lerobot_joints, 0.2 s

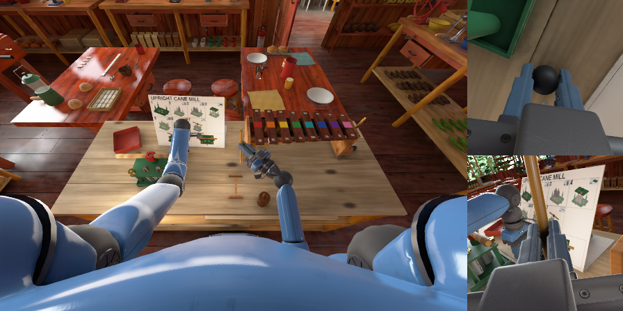R joints -4 -13 116 83 -42 -73, 508 -38 1047, 70 71 9, 72 -69 -7, 10. L joints 3 32 61 -12 -95 101, 612 292 829, -5 20 -98, 97 26 0, 28. Torso joints 692. Base. Head 0 57. Camera 100 0 1604, 54 0 -84, 0 -100 0
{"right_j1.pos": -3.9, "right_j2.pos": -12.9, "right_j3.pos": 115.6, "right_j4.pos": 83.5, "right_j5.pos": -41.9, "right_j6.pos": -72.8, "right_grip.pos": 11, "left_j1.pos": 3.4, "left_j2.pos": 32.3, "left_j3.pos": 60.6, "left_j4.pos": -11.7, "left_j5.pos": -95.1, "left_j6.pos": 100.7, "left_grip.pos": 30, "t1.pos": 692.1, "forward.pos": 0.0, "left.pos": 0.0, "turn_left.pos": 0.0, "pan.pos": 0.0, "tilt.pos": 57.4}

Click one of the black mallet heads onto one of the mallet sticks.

{"right_j1.pos": -3.8, "right_j2.pos": -12.9, "right_j3.pos": 115.6, "right_j4.pos": 83.5, "right_j5.pos": -41.9, "right_j6.pos": -72.8, "right_grip.pos": 0, "left_j1.pos": 1.8, "left_j2.pos": 32.1, "left_j3.pos": 66.7, "left_j4.pos": -12.0, "left_j5.pos": -100.5, "left_j6.pos": 96.8, "left_grip.pos": 2, "t1.pos": 692.2, "forward.pos": 0.0, "left.pos": 0.2, "turn_left.pos": 0.0, "pan.pos": 0.0, "tilt.pos": 57.4}
